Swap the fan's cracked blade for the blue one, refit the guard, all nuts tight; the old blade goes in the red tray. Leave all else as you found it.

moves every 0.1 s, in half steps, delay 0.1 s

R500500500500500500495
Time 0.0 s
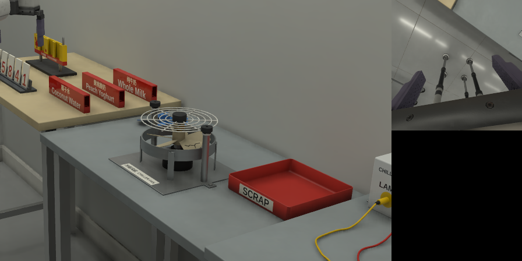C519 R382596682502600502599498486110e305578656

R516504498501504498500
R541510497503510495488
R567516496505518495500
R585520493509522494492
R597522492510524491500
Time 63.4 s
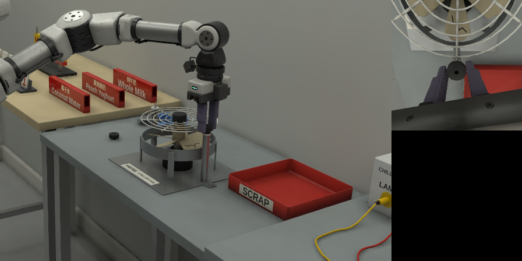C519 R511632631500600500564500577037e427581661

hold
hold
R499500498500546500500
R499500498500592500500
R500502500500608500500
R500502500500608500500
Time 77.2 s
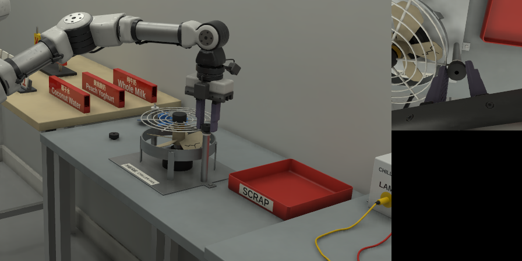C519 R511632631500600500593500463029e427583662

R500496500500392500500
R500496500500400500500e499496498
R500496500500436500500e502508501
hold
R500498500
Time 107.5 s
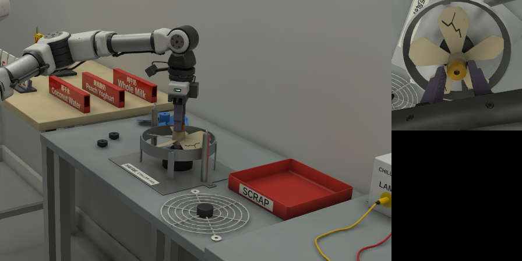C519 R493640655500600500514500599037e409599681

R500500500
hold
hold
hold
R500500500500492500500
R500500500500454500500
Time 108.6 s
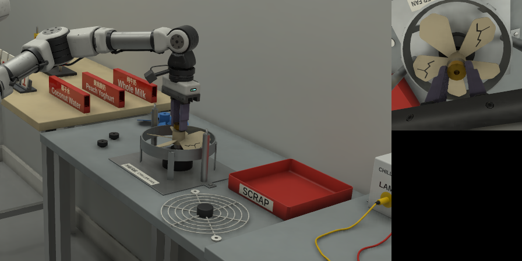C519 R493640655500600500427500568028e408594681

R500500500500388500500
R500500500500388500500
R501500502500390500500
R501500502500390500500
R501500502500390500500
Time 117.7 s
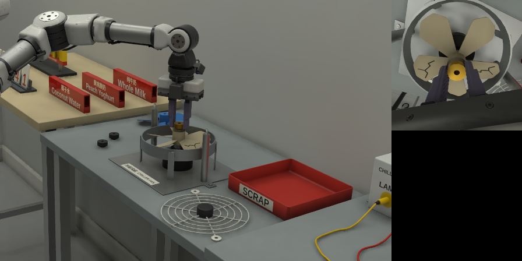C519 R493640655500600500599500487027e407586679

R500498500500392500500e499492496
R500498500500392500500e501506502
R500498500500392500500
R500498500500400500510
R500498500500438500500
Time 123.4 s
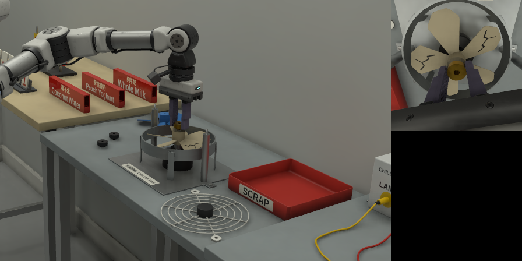C519 R493639655500600500412500547029e408594681

R501500502500392500500
R501500502500392500500
R501500502500392500500
R501498502500392500500
R501498502500392500500e495470491
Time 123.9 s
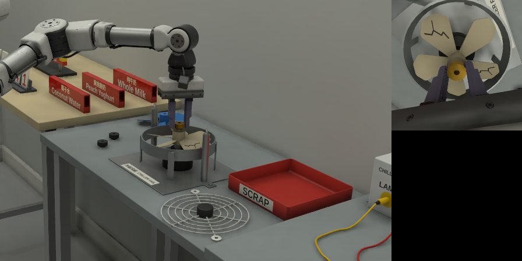C519 R493640655500600500413500450029e407588679

R501498502500394500500
R501498502500394500500e499494498
R501498502500392500500e501504502
R500498500500392500500
R500498500500392500500e500502500
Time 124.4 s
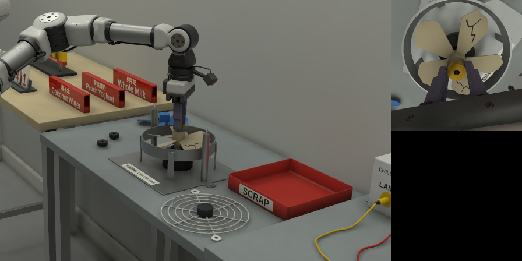C519 R493640655500600500495500400029e407585678

R500498500500392500500
R500498500500392500500e499494498
R500498500500392500500e501504502
R500498500500392500500e501504502
R500498500500392500500e498500501
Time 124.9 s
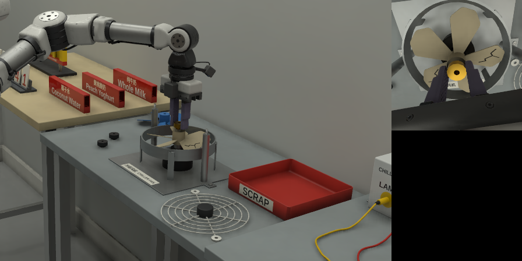C519 R493639655500600500582500443029e407585678

R500498500500392500500e501506502
R500498500500392500500
R500498500500400500500
R500496500500438500500
R500496500500478500500
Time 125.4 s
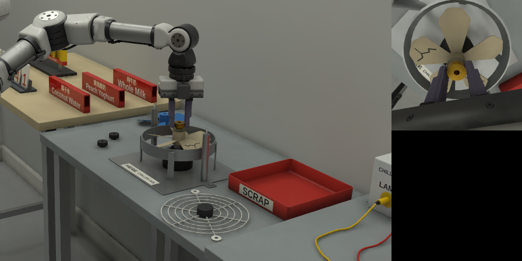C519 R493639655500600500594500534029e407583678

hold
hold
R500484500e500500500
R498470501500504500500e501510504
R489454507500508500500e494510508
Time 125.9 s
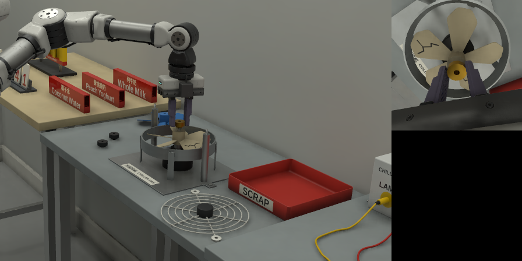C519 R493636655500600500593500537029e407584678

R476444517500514500500e479494508
R454446529500518500500e456486514
R432460541500520500500
R421480553500522500500
R416498556500522500500
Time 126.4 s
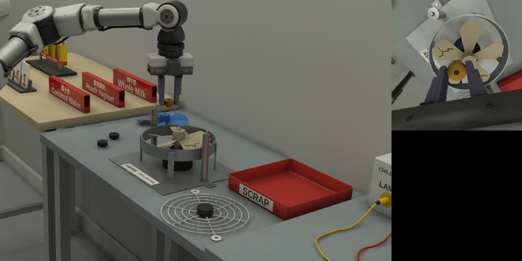C519 R481624662501600500597499523029e393582683

R413512555499522502500
R413518555499522502500
R416526556501524502500e410516518
R418534556500524500500e409520514
R419540553500522500500e412530512
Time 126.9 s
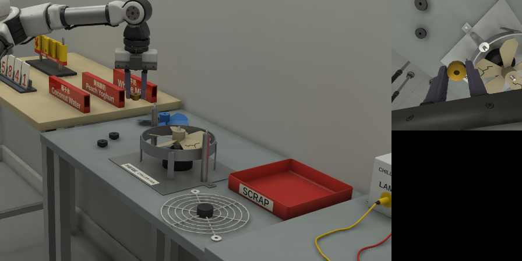C519 R457629677500600500600500501029e368587689

R421544551500522500500
R422550550501522502500
R426556547501522502500
R432562546500522500500
R437568542500522500500
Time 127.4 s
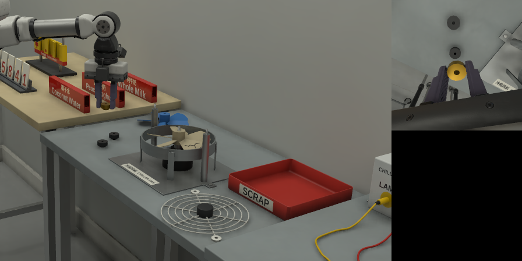C519 R436643690500600500598500480029e346598689

R445578536501522502500
R458582528501520502500
R473572516500516500500e474546497
R488558508500512500500e483538498
R497540503
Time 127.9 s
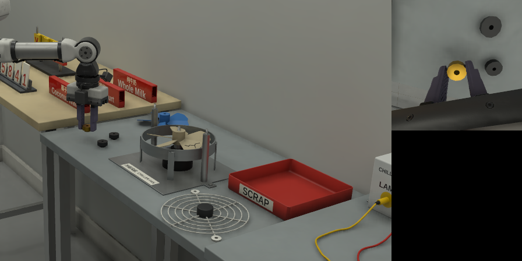C519 R425663697500600500593500463029e336610688

R500522500
R500508500
hold
R499504498500500500500
hold
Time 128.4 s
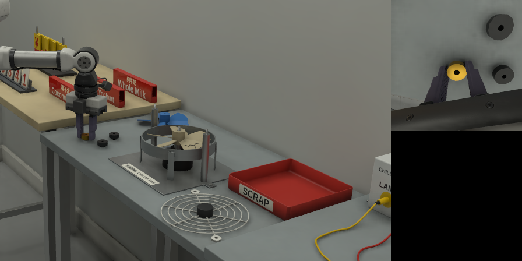C519 R425666697500600500592500461029e336611688

R499506498500500500517
hold
hold
hold
R500502500
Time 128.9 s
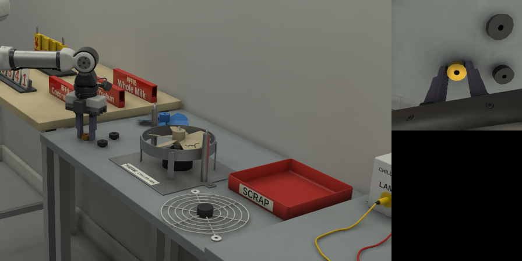C519 R425667697500600500592500461043e336612688

hold
R500494500
R502474499500502500500
R507450496501506498500
R523430485502514493500
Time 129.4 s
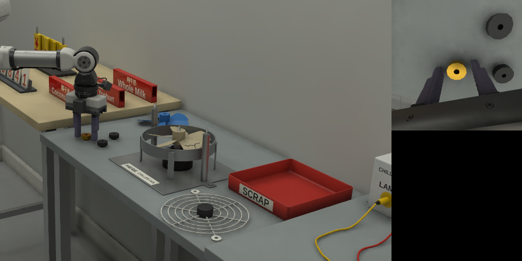C519 R425662697501600501591500459046e336609688

R542422472505520488500
R559426459507526486500
R571432450507528488500
R578440444507528488500
R580446443509526487500e563482512
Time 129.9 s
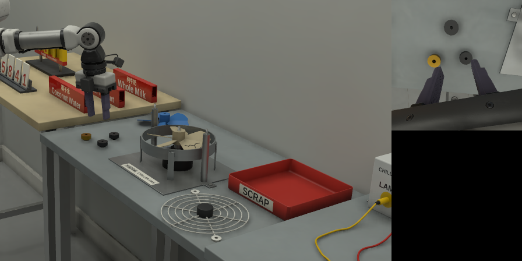C519 R439644687511599505580494441046e347600690

R581450441511526487500
R583454440511526487500
R585460438511528487500
R587462437511528489500
R588466437511526489500
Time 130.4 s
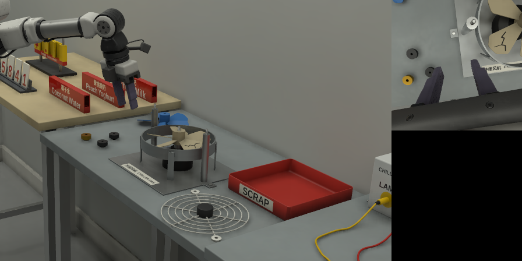C519 R462631671524596510562493422046e367594691

R588472437513524488500
R585482440513524488500
R579490441512524491500
R561506457510520491500e557502489
R538520473509514494500e534512495
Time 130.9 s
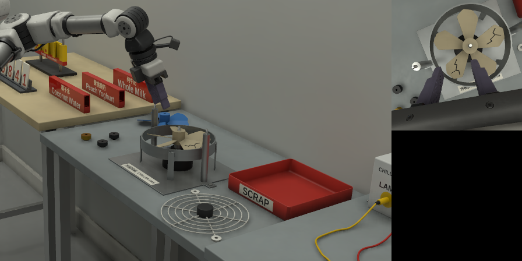C519 R485626655536592515542498409046e387589687

R517518487
hold
hold
hold
R512518505
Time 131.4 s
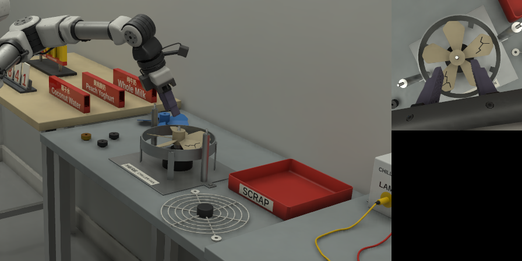C519 R488629653538591516538500408046e389591687

R523538510
R525550510
R521550509
R512544505
R504536501
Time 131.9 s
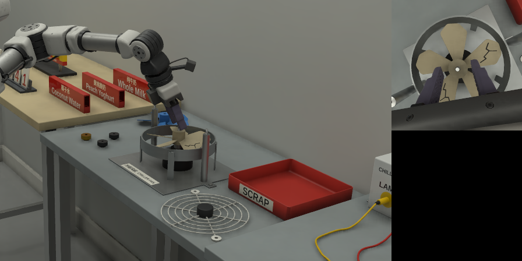C519 R494640655538591515538500408046e393596688

R500528500
R500516500
R498508501
hold
hold
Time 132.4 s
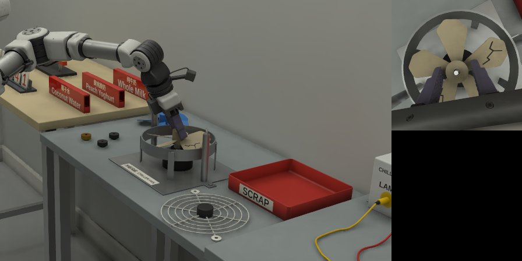C519 R494645655538591515538500408046e393598688

hold
R500500500502500499476
hold
hold
hold
hold
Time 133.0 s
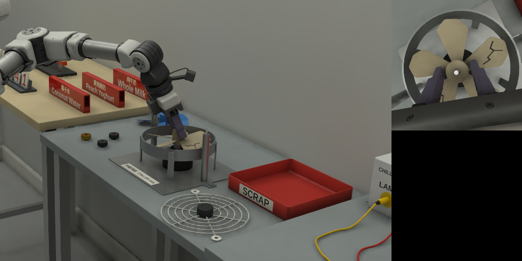C519 R494645655539591516538500408032e393598688

hold
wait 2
R500492500
R500478500
R500456500
R500436500
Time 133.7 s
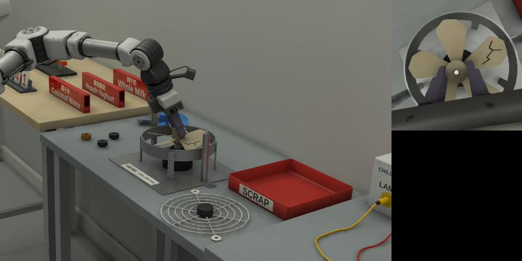C519 R494641655539591516538500408032e393596687

R504418499500502500500
R507406496
R520404488498504501500
R537410477500506500500
R558428468500506500500
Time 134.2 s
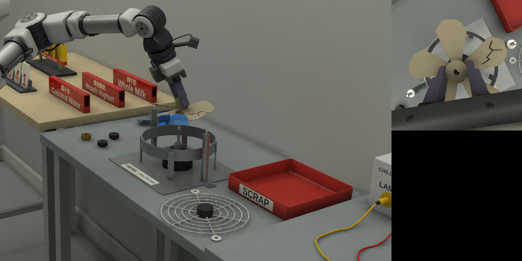C519 R497618653539591515536500407032e398585682

R574452459500506500500
R584478452
R590498449501504498500e584506450
R590514451501506498500e583514448
R590528451501506498500
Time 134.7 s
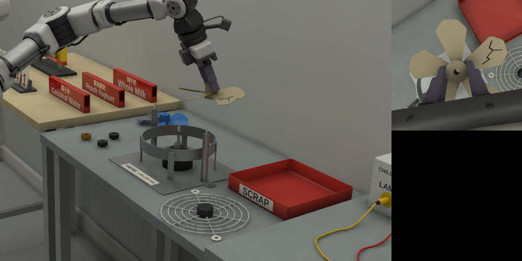C519 R518610642539591513531500405032e420582669

R588536451499506498500
R587542454500506500500
R583548455502506499500
R581552455501506498500
R578556458
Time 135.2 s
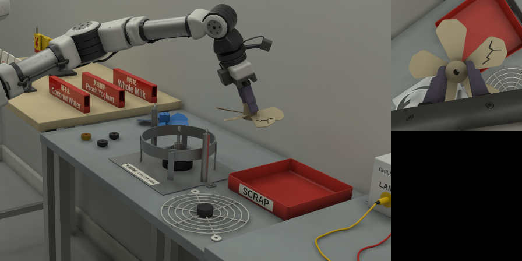C519 R542620629540591511525500403032e439589651

R576562459499504498500
R572566460501506498500
R567570465501506498500
R551568474
R531560483502504499500
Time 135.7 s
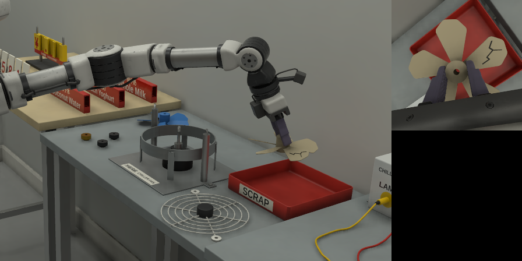C519 R561637619540591508521500402032e452599632

R515540494
R506518498
hold
hold
R500522500
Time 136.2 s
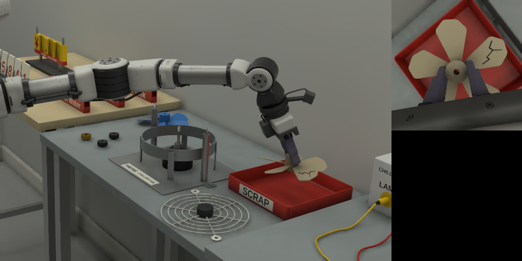C519 R564644617541591509520500402032e453602629

R500542500
R501556502
R501556502
R499548498
R500534500
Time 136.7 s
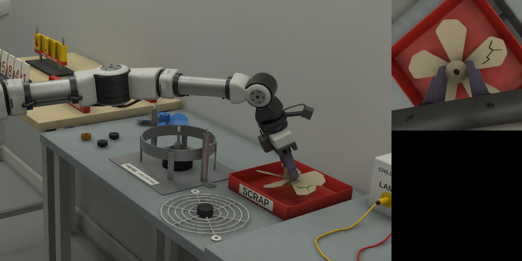C519 R564656617541591509520500402032e453609632

R498522501
R500514500
R500506500
hold
hold
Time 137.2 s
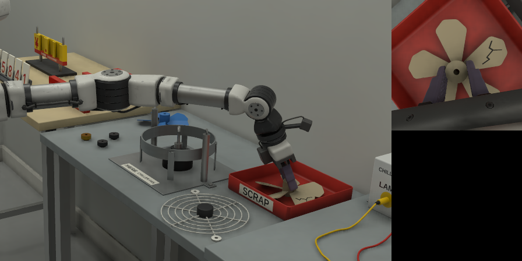C519 R564661617541591508520500402032e453610632

hold
R500500500500500500514
hold
hold
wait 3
R500488500
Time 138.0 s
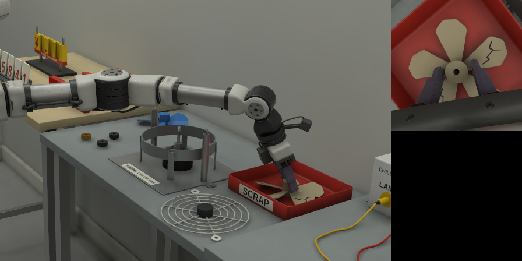C519 R564661617541591508520500402046e453610633

R500466500
R494450510500498500500
R483450523498496501500
R469456546498492501500
R456464566500490500500
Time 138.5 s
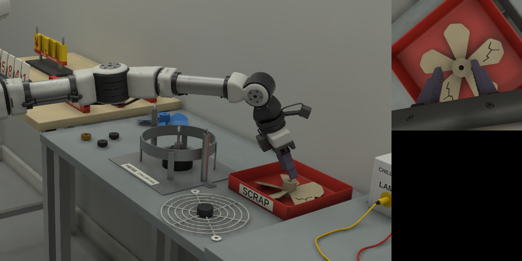C519 R561650622541591509523500403046e450604638

R445472581501490502500
R443480586499490502500
R441486587499490502500
R441488589501488502500
R441490589500488500500
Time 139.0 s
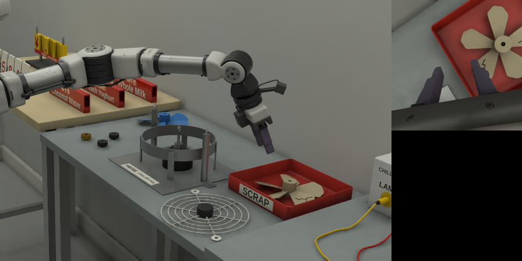C519 R546644643539591513531500405046e436599660

R439492589498490501500
R439494589499490502500
R441496589501490502500
R441498587501490502500e440504547
R439498589500488500500
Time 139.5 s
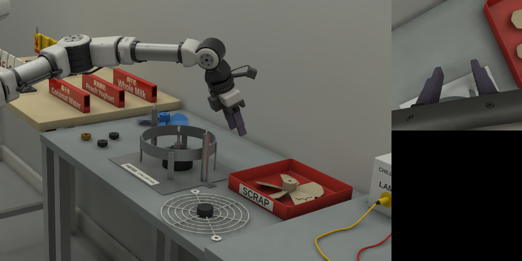C519 R528642669537591517542500409046e419598675

R439500589500488500500
R439500589501488502500
R439500589501490502500
R439500589500490500500
R439502589500488500500
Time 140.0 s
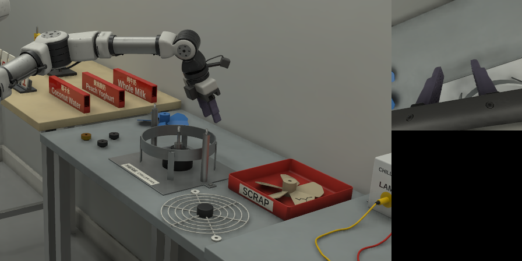C519 R512642691535591520550500413046e401599685

R441502589500488500500
R441504589500490500500
R439504589500490500500
R439504589500490500500
R439504587502488499500
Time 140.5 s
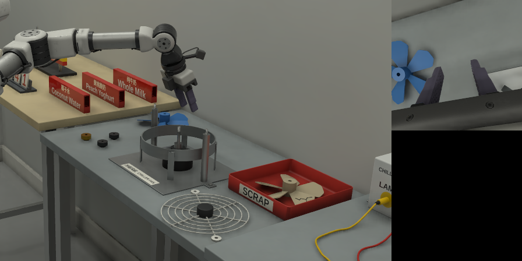C519 R495643715533591524559500419046e387600690

R441504587502488499500
R441504587500490500500
R447504579500490500500
R457504563502492499500
R472502541
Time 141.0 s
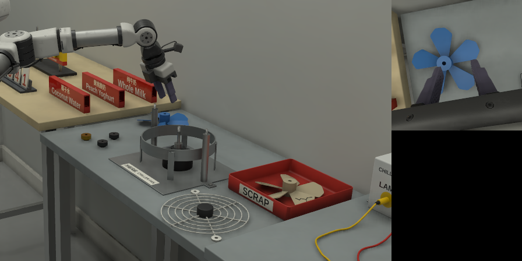C519 R480644737531591527566500425046e377602692

R488500518500498500500
R499500502
hold
hold
R507520502
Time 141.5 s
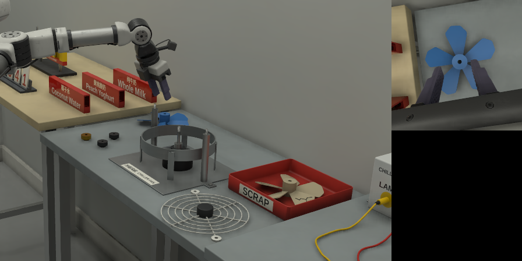C519 R477644740531591528567500426046e376602692

R512540507
R515556508
R510558508
R507550502
R502538501
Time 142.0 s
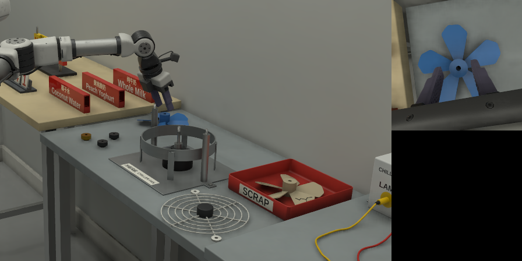C519 R480656742531591528568500426046e379608693

R500526500
R500516500
hold
R500502500
R500500500500500500476
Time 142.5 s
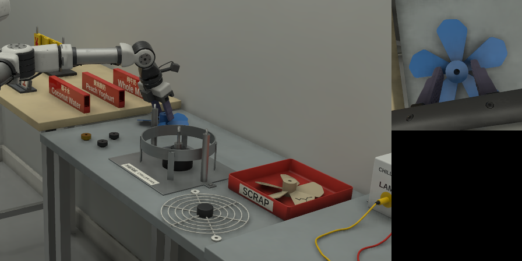C519 R480662742531591528567500426046e379610693

hold
hold
hold
hold
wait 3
R500484500
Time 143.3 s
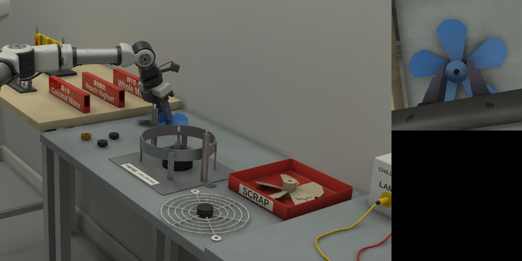C519 R480662742531591528567500426033e379610693

R501466496500502500500
R502442485500504500500
R504424470500506500500
R507416450500508500500
R509416435500510500500
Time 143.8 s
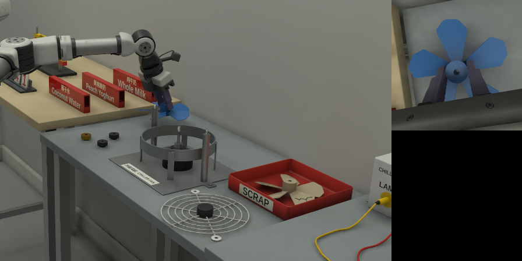C519 R481648738532591527565500424033e378602692

R511422425500510500500
R513426418498510501500e498466492
R513434411498510501500e504470493
R514440407498510501500
R513444403500510500500
